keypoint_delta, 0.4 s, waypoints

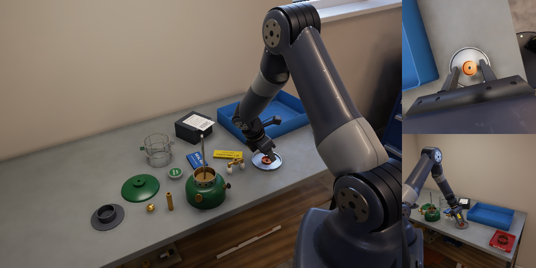R 205 669 818, 42 88 22, 46 0 -89, 50. Base. Camera 710, -3 57 82, 100 6 0

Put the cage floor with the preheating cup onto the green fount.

R499517500 B500500500
